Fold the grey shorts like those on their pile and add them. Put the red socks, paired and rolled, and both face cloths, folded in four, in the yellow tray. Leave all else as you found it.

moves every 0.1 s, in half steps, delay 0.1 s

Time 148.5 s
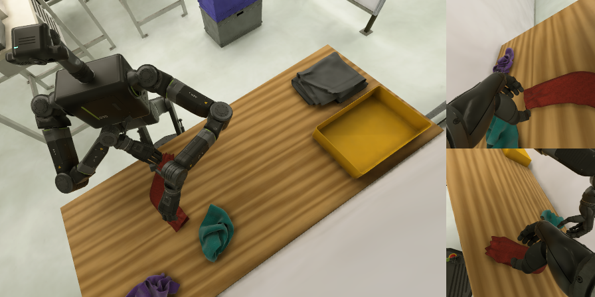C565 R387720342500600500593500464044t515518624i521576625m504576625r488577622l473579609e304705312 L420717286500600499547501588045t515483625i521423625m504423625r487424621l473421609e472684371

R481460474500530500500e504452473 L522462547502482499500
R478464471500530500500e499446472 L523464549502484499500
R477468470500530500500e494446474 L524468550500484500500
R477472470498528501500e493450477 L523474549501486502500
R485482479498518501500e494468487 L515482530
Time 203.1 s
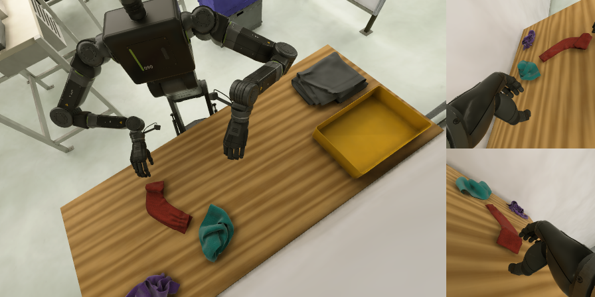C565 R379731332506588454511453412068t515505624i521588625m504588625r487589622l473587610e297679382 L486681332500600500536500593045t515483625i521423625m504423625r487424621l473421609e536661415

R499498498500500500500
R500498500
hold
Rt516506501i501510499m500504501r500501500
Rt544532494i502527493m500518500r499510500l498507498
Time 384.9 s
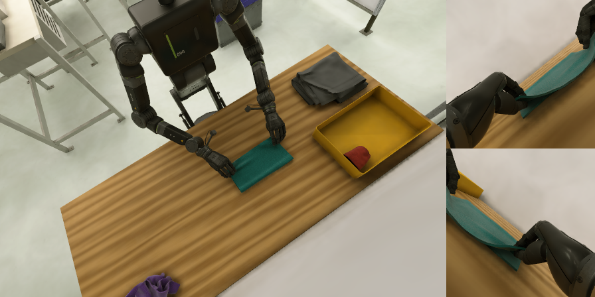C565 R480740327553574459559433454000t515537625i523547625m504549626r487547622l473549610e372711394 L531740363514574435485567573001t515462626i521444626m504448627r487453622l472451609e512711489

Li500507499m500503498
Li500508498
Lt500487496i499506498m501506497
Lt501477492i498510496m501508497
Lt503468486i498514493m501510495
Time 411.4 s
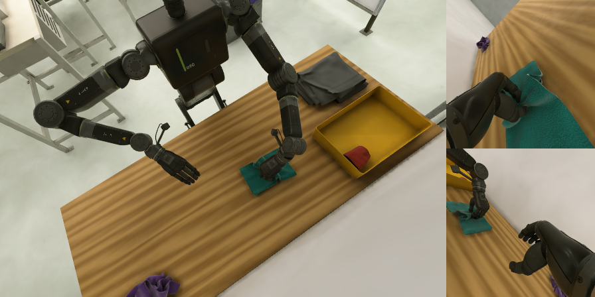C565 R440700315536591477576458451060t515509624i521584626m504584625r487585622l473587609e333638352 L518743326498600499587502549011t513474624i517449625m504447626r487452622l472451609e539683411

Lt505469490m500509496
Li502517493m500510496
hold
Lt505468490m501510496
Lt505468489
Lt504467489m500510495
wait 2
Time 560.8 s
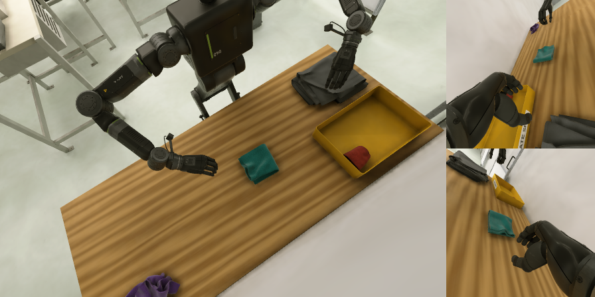C565 R455711324531595499595469496033t515523624i521570625m504571625r488570621l472573609e361642365 L592695412491598481542521588060t515491624i521416625m504416625r488415622l473413610e592636514

hold
hold
hold
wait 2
R502500499
hold
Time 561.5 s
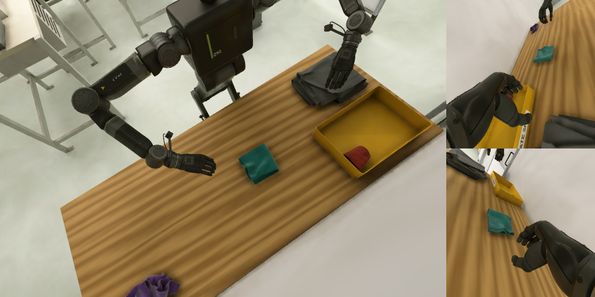C565 R455711324531595498595469496033t515523624i521570625m504571625r488570621l472573609e361642365 L592695412491598481542521588060t515491624i521416625m504416625r488415622l473413610e592636514

hold
hold
L477502473500508500500t500498500r500504500l500504500
L455504447500514500500t500492500i500504500m500502500
L446506436500516500500t500497500i500502500r500501500l499500500
L444508437500516500500t500495500i500502500r500501500l499501500
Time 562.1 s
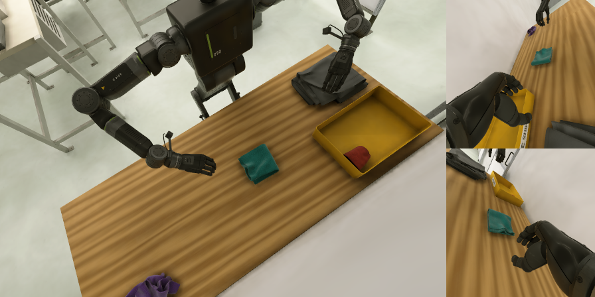C565 R455711324531595498595469496033t515523624i521570625m504571625r488570621l472573609e361642365 L584696403489598482549521585053t515486624i521418625m504417625r488418622l473416610e596645506

L445510439500516500500t501488499i500507500m500504500
R500498500 L445512439500518500500t500498500i500501500m500501500
L445514442500518500500t500504500m500501500
L445516442499518498500i500498500
L445518442497518500500e503534426
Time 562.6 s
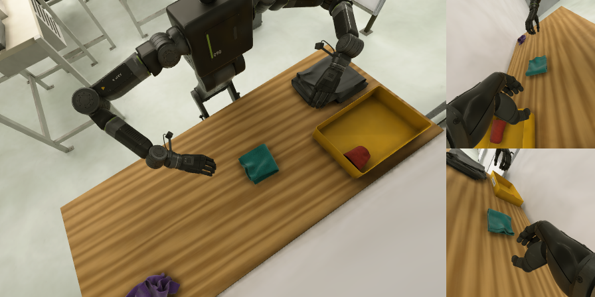C565 R455711324531595499595469496033t515523624i521570625m504571625r488570621l472573609e361642365 L570700388487598484561520577049t515484624i521420625m504419625r488419622l472418610e598658487

L444520443498518501500
L446520443500516500500
L445522445500516500500
L446522446499516498500
L445524447499516498500
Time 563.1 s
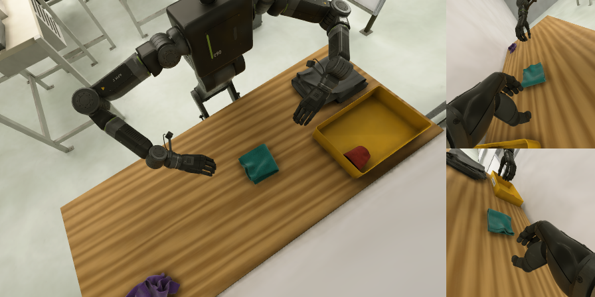C565 R455711324531595499595469496033t515523624i521570625m504571625r488570621l472573609e361642365 L553706371485598487574520564052t515487624i521420625m504420625r488419622l472418610e596667466

L446526449499516498500
L446530449502514499500
L447536450502514499500
L450538453499514498500
L450540453499514498500e464516436
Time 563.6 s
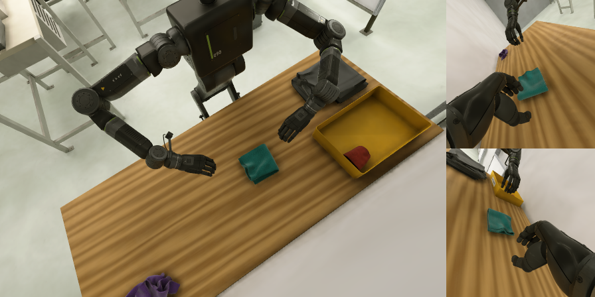C565 R455712324531595499595469496033t515523624i521570625m504571625r488570621l472573609e361642365 L538716357484598490582519553052t515487624i521420625m504420625r488419622l472418610e588674446

L451540455500512497500
L451542455500512497500
L453542461500512500500
L472526476500508500500
hold
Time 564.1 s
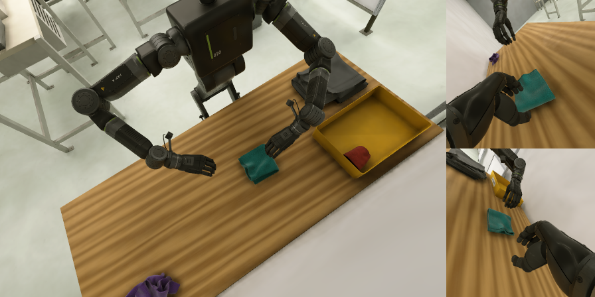C565 R455712324531595499595469496033t515523624i521570625m504571625r488570621l472573609e361642365 L526726346484598493588518545052t515487624i521420625m504420625r488419622l472418610e577678432

hold
hold
L500498503
hold
L496510501
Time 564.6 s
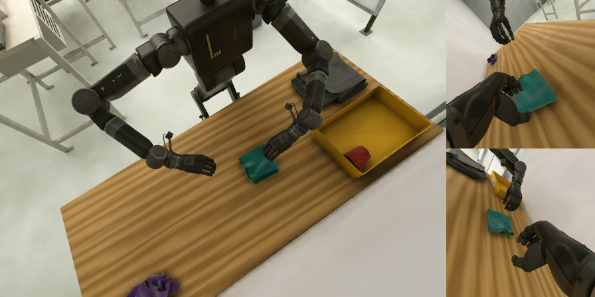C565 R455711324531595499595469496033t515523624i521570625m504571625r488570621l472573609e361642365 L526726346485598492588517544052t515487624i521420625m504420625r488419622l472418610e577678432

L492530499498502501500
L486546499498502504500
L483548499497502505500
L489542499
L496528501
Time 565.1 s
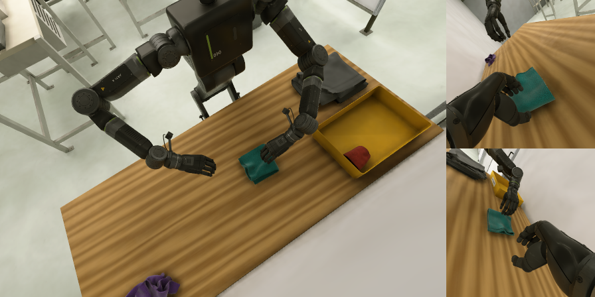C565 R455712324531595499595469496033t515523624i521570625m504571625r488570621l472573609e361642365 L523736345482598491588520543052t515487624i521420625m504420625r488419622l472418610e571684431

L501518502
L501516502
L500516503
L500516503
L501512502
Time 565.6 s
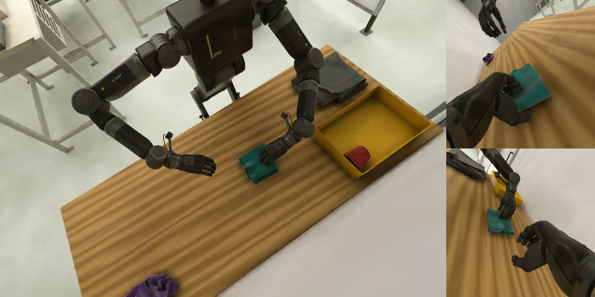C565 R455711324531595499595469496033t515523624i521570625m504571625r488570621l472573609e361642365 L523743345482598491588520543052t515487624i521420625m504420625r488419622l472418610e569686431

hold
hold
hold
Lt500495500i500505500m500505500r500505500l500503500
hold
Lt500495500i500505500r500505500l500503499
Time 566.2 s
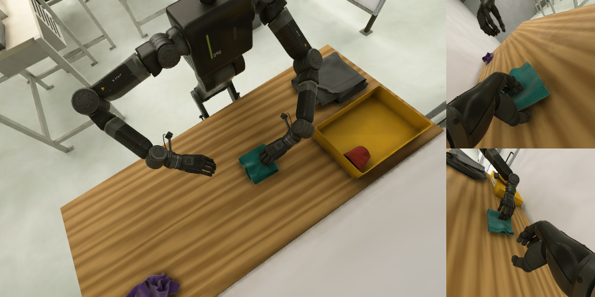C565 R455711324531595499595469496033t515523624i521570625m504571625r488570621l472573609e361642365 L523743345482598491588520543048t515485624i521422626m504422625r488421622l472419610e569686431

Lt500496500i500505500m500504500r500506500l501503500
L503502503t500496500i500506500m500504500r500506500l500504500
Li500506500m500504500r500506500l500505500
Lt500496500i500506499m500504500r500506499
Li500507499m500504500r500506499l500505500
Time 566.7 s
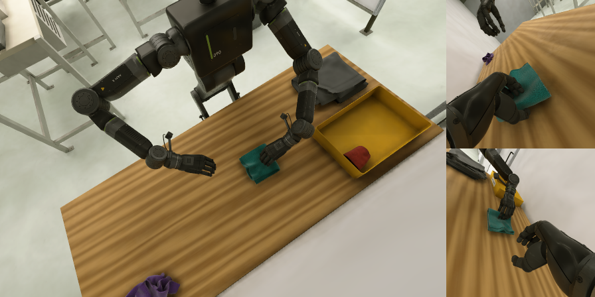C565 R455711324531595499595469496033t515523624i521570625m504571625r488570621l472573609e361642365 L522743345481598491588521542036t516479624i521428626m504428625r488429622l472426609e569686431

Lt499496500m500504500r500506500l500505500
Lt499496500i500505500m500504500r500505500l500505500
Lt500496500i500505500m500504500r500505500l500505500
Lt500495500i500505500m500504500r500506500l500505500
Lt500495500i500506500m500504501r500506500l500505500
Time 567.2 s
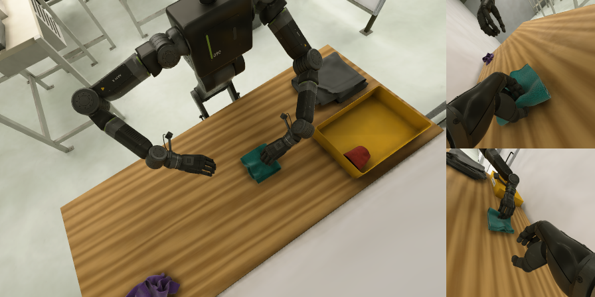C565 R455711324531595499595469496033t515523624i521570625m504571625r488570621l472573609e361642365 L522743345481598491588521542028t515475624i521432626m504432625r487436622l472433609e569686431

Lt500495500i500507500m500504501r500506500l500506500
Lt500494500i500508499m500505500r500507499l501506500
Lt500494500i500505499m500507499r500507499l501506500
Lt500493499i500503499m500507499r500507499l500506500
Lt500492499m500506499r500506499l500505500
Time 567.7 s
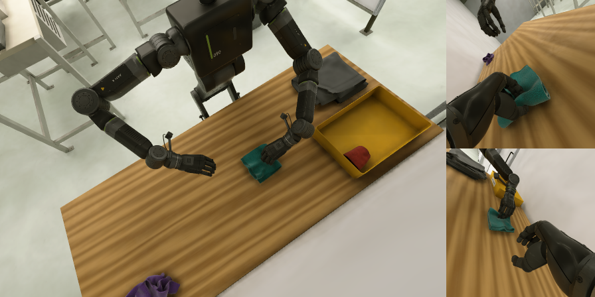C565 R454711324531595499595469496033t515523624i521570625m504571625r488570621l472573609e361642365 L522743345481598491588521542020t515471625i521436626m504437626r487444622l473442609e569686431

Lt500497499m500506499r500506499l500505500
Lm500504499r501506499l500506500
Lt501487496i499509497m500504498r501499499l500497500
Lt502475492i499514496m501506497
Lt504468487i499518494m501508496
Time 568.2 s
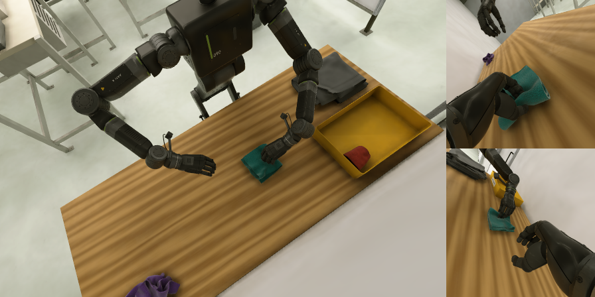C565 R454711324531595499595469496033t515523624i521570625m504571625r488570621l472573609e361642365 L522743345481598490588521542014t515467624i521438625m504440625r488447622l472446609e569686431

Lt503472488r500499500
L503506503500500500500
L501506502500500503500t503476489
L498506501498500504500l500501500
L497504500498500504500t503476489m500509496
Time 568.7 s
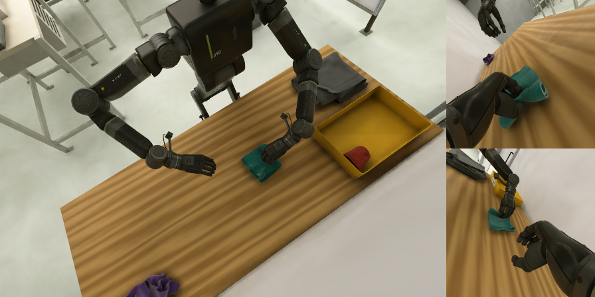C565 R455711324531595499595469496033t515523624i521570625m504571625r488570621l472573609e361642365 L522743345480597490588523542009t515463623i521438626m504439625r488445621l472443609e568687431

L494504500500500506500
L494506500498500507500
L496506501498500507500
L496504501497500508500
L494504500495500510500
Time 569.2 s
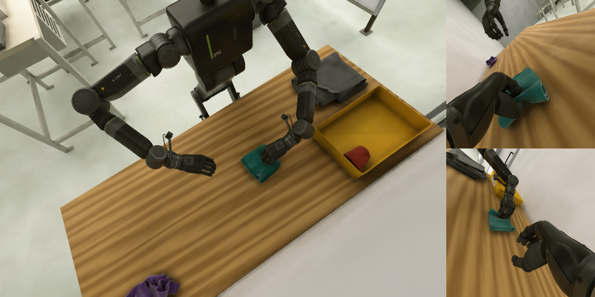C565 R455711324531595499595469496033t515523624i521570625m504571625r488570621l472573609e361642365 L521743344473596487586530541007t516461623i520439625m504440625r488445621l472444609e567688432

L494506500495500510500t502477490r500501500
L494504500497500508500e494504500
L494502500
L494502500500500503500m501509497
L494500500
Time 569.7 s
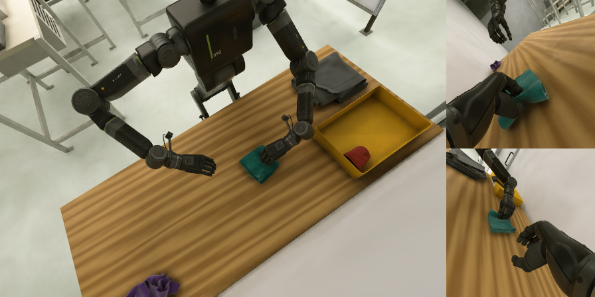C565 R455711324531595499595469496033t515523624i521570625m504571625r488570621l472573609e361642365 L519743343468593484584536540007t516461623i520439626m504440625r488446621l472444609e566690432

L497500500500500503500t502477490
L497502500497500505500i500516494
L498502501497500505500
Lm500510496
hold
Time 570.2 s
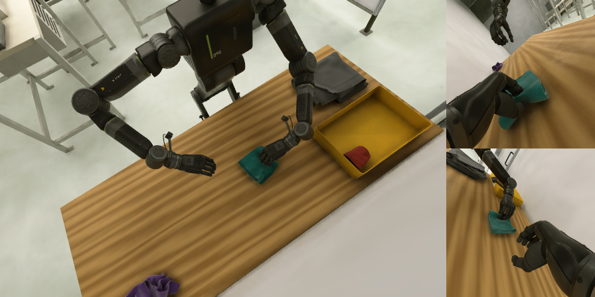C565 R455711324531595499595469496033t515523624i521570625m504571625r488570621l472573609e361642365 L518743343465592482583539540007t517461623i521439626m504440626r488445622l472444609e565691432

hold
Lr500501500l500501500
Li499517494
hold
Lt501476490
Lr500501500
hold
Lr500502500
Lm501510496l500501500
hold
L498496501
L497486500498500504500
L497476500498500507500t502476489i499518493m501511495
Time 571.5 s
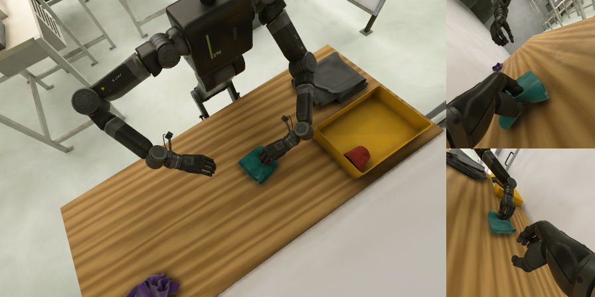C565 R455711324531595499595469496033t515523624i521570625m504571625r488570621l472573609e361642365 L518741343464591482583541539006t517461623i522439626m503440626r487446622l472446609e565690432

L496472498498500507500
L496470498498500504500
L494470500498500504500
L494472500497498505500
L496472498497498505500t501476489
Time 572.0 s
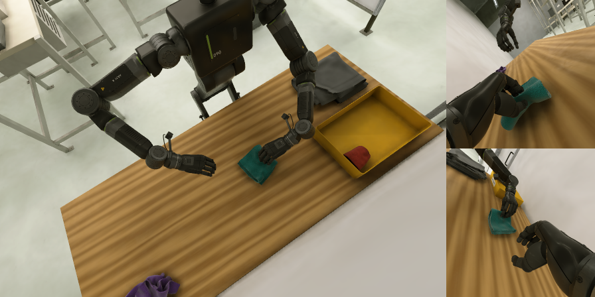C565 R455711324531595499595469496033t515523624i521570625m504571625r488570621l472573609e361642365 L516734342459589480580545539006t518460623i523439626m504440626r487447622l472446609e566690433

L496472498497500505500
L495470497497500505500
L493470498498498504500
L493472498498498504500
L496478498
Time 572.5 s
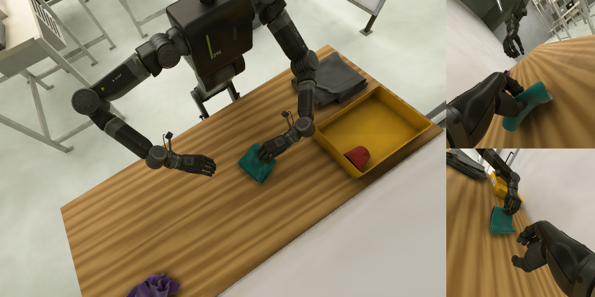C565 R455711324531595499595469496033t515523624i521570625m504571625r488570621l472573609e361642365 L514727341456587478578549539006t518460623i523439626m504440626r487447622l472446609e567689433

hold
L500496500498500501500
hold
L500498503
hold
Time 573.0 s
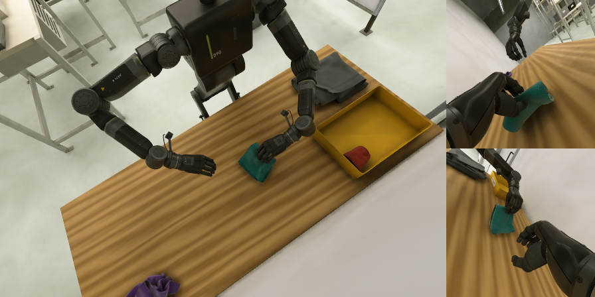C565 R455711324531595499595469496033t515523624i521570625m504571625r488570621l472573609e361642365 L514726340456587478578550539006t518460623i523439626m504440626r487447622l472446609e567689433

R507494505 L504488502500498500500e509490498
R523488512500502500500 L507464499502496499500
R538484517500502503500 L513442497502494496500
R542482519500502503500 L516436497503494495500
R542480519500504503500 L520436499503494495500
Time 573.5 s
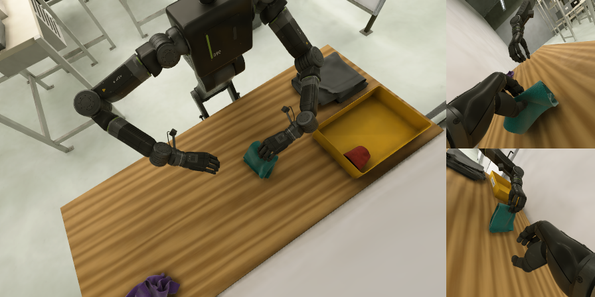C565 R461709326530596498595470495033t515523624i521570625m504571625r488570621l472573609e362645364 L516716339459588477577547542006t517460623i523439626m504440626r487447622l472446609e572684433

R542480519 L526440499503492495500
R542480519500502500500 L533444501503492495500
R541482520501504502500 L539448503502490496500
R541482520500504503500 L548456507503490497500e532468512
R542480519 L552460508503490497500
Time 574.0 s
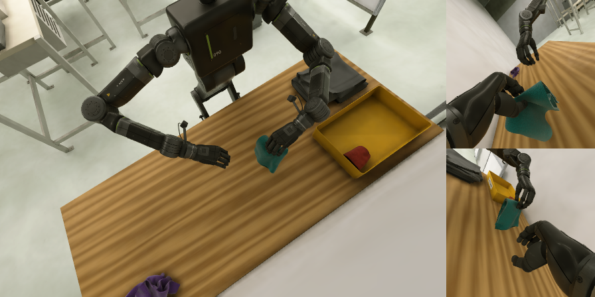C565 R472705331528596498596472492033t515523624i521570625m504571625r488570621l472573609e365652362 L526702339465591477576542550006t517461623i523439626m504440626r487447622l472446609e580676435

R542480519500502503500 L554464511503492497500
R541482520500504503500 L554470514502492499500
R541482520 L557472517500492497500
R542480519500504503500e530526480 L558476519502494496500t502475489
R540480519 L557478517503494497500
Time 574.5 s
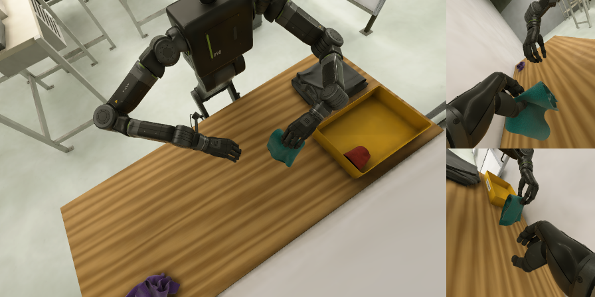C565 R484700336525597497596475489033t515523624i521570625m504571625r488570621l472573609e373660357 L543694343470592476573538557006t516461623i523439626m504440626r487447622l472446609e587670441

R540480519 L560480518502492499500
R541482520501504502500 L559484520502492499500
R541482520500504503500 L559486520502494499500
R541482520 L561486522502494499500e518482524
R541480520500502503500 L561488522500494497500e518480524
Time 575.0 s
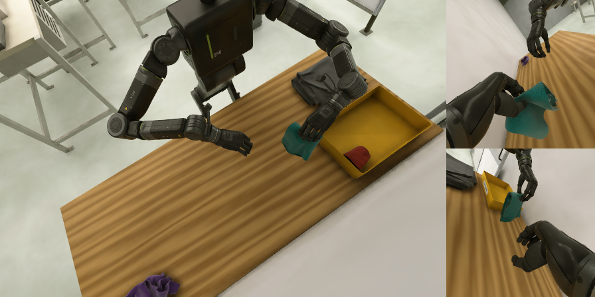C565 R495695340523597497596477486033t515523624i521570625m504571625r488570621l472573609e383668352 L559690348472593476569537562006t516461624i523439626m504440626r487447622l472446609e592667447

R541480520500504503500 L559490523502494496500
R540480519 L558492522
R540482519500502500500 L559494520502496499500
R540482519500504503500 L559496520502494499500
R533484517 L551496520502494499500
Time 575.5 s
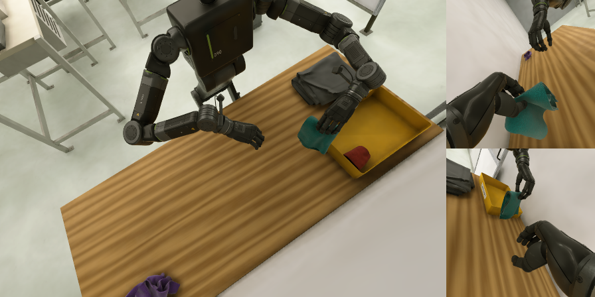C565 R506691345521598496596479483033t515523624i521570625m504571625r488570621l472573609e398673347 L576689353476594476567534566006t516461624i523440626m504440626r487447622l472446609e595664453

R516490510 L526496512
hold
hold
hold
hold
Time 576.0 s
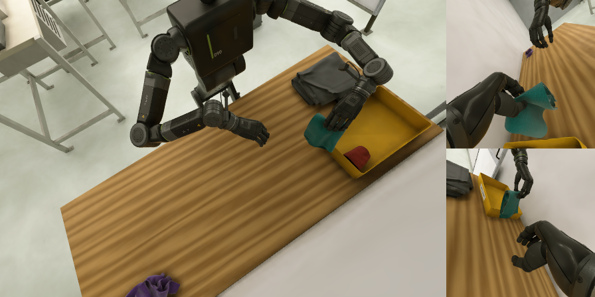C565 R508690346521598496596479483033t515523624i521570625m504571625r488570621l472573609e401674346 L578689354476594476566534566006t516461624i523440626m504440626r487447622l472446609e595663454

R500498503
R498498504
hold
hold
hold
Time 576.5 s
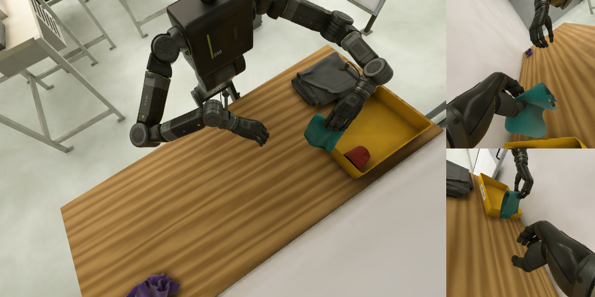C565 R507690346521598496596479483033t515523624i521570625m504571625r488570621l472573609e400674346 L578689354476594476566534567006t516461624i523440626m504440626r487447622l472446609e595663454

hold
hold
hold
hold
hold
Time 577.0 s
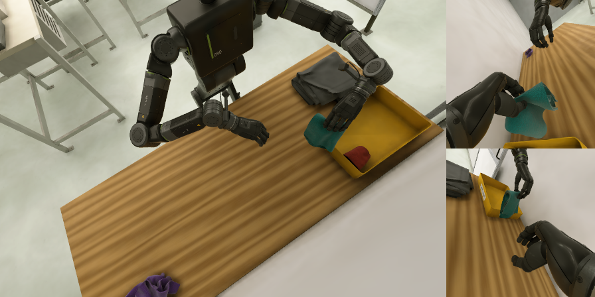C565 R507690346521598496596479483033t515523624i521570625m504571625r488570621l472573609e400674346 L578689354476594476566534566006t516461624i523440626m504440626r487447622l472446609e595663454

hold
hold
hold
hold
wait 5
B500505498
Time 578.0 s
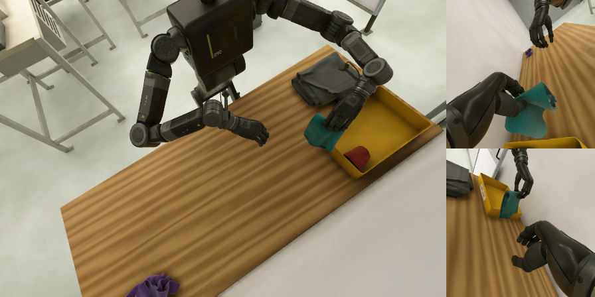C565 R507690346521598496596479483033t515523624i521570625m504571625r488570621l472573609e400674346 L578689354476594476566534566006t516461624i523440626m504440626r487447622l472446609e595663454

B499515493
B498526488
B497536484
B497544480
B497551477
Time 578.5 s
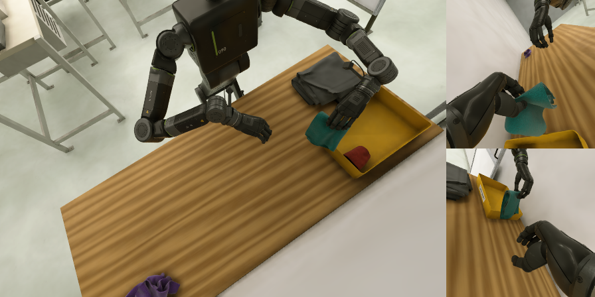C565 R515690354520598495595479478033t515523624i521570625m504571625r488570621l472573609e409674359 L585689358475594477570534563006t516461624i523440626m504440626r487447622l472446609e608663458

B497555475
B497559473
B497559472
B496557474
B496553476
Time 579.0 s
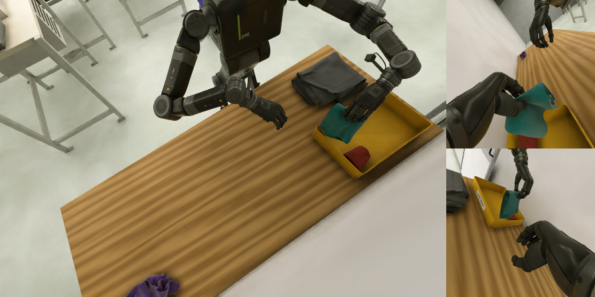C565 R530690366520598493593479470033t515523624i521570625m504571625r488570621l472573609e426674384 L601689364473594480575534556006t517461624i523440626m504440626r487447622l472446609e635663461

B497547478
B498540481
B498531486
Lr500501500 B499521490
B499510495
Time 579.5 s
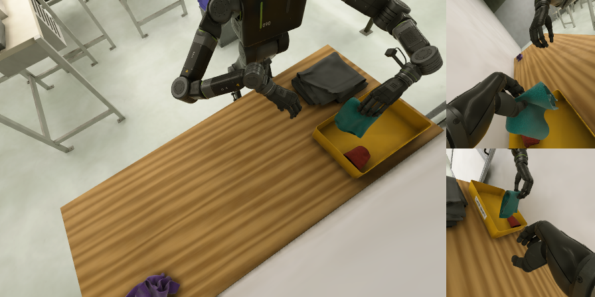C565 R543690376519598492591479463033t515523624i521570625m504571625r488570621l472573609e438674399 L613689368471594481579534551006t517461624i523440626m504440626r487447622l472446609e652663462

hold
hold
hold
hold
hold
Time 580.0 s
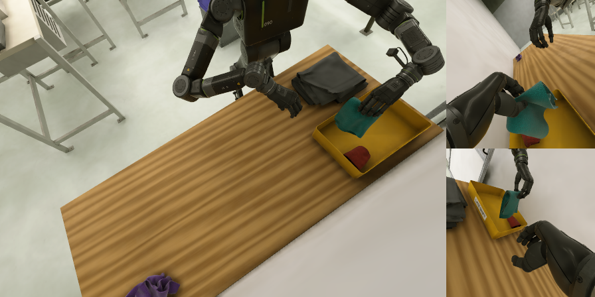C565 R543690376519598492590479463033t515523624i521570625m504571625r488570621l472573609e439674399 L613689368471594482579534551006t517461624i523440626m504440626r487448622l472446609e652663463

hold
hold
hold
hold
hold
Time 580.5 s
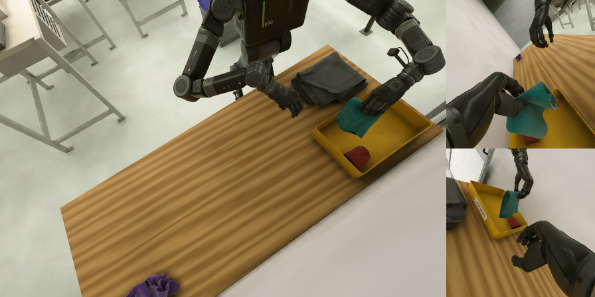C565 R543690376519598492590479463033t515523624i521570625m504571625r488570621l472573609e439674399 L613689368471594482579534551006t517461624i523440626m504440626r487448622l472446609e652663463

L498514501497500503500
L497530503495500507500
L497536503495500510500
L497534503494500508500
L497536503494500508500
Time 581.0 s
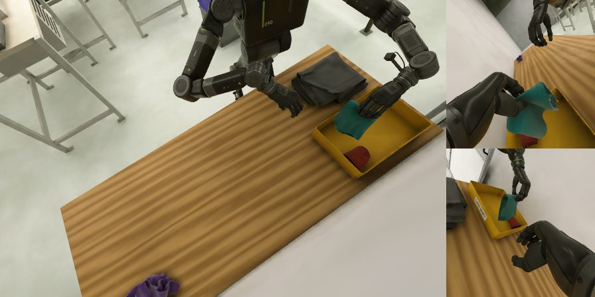C565 R543690376519598492590479463033t515523624i521570625m504571625r488570621l472573609e439674399 L613695368467592479577540550006t517461624i523439626m504440626r487447622l472446609e651669465

L497536503494500508500
L500534503494500508500
L501534504495500507500
L505534506495500507500
L509532508495500507500
